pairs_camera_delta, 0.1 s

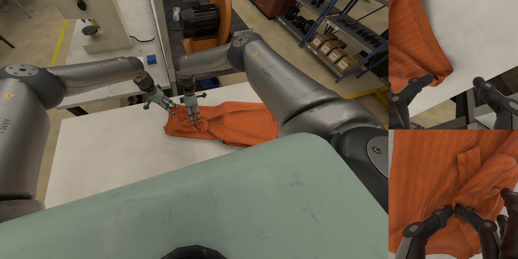R -14 -99 812, 8 65 75, 31 70 -64, 0, tips 0 -8 145, 23 78 145, 0 7 148, -23 78 145. L -194 -153 791, 14 29 95, -86 -44 27, 61, tips 0 40 145, 23 -103 129, 0 -39 147, -23 -103 129. Base. Camera 738, 0 -44 -90

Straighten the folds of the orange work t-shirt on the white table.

R: position x=+0 y=-1 z=+1 thumb thumb_x=+0 thumb_y=+20 thumb_z=-10 index index_x=+0 index_y=+1 index_z=+0 middle middle_x=+0 middle_y=-31 middle_z=-20 ring ring_x=+0 ring_y=+0 ring_z=+0 | L: position x=+0 y=+0 z=+0 rotation rx=-0.1 ry=+0.0 rz=+0.1 grip=+1 thumb thumb_x=+0 thumb_y=+1 thumb_z=+0 index index_x=+0 index_y=+0 index_z=+0 ring ring_x=+0 ring_y=+0 ring_z=+0 | base forward=+0 left=+0 turn_left=+0.0
